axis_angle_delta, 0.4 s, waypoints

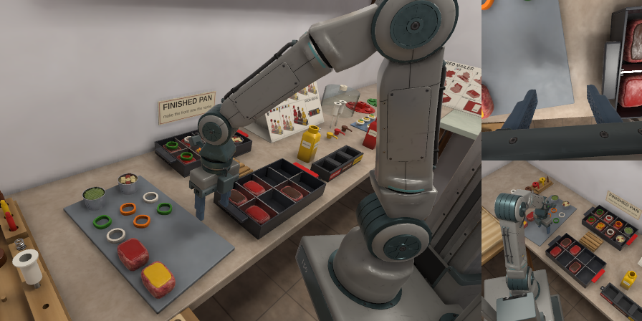R 404 -161 103, -1 -1 -100, -81 -59 1, 66. Base. Camera 473 369 578, -19 -83 -53, -98 15 12

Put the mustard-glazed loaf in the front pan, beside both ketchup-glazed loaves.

position: 11.1 12.7 -1.2; rotation: 0.27 -0.28 0.92 1.0
base: 0.0 0.0 0.0
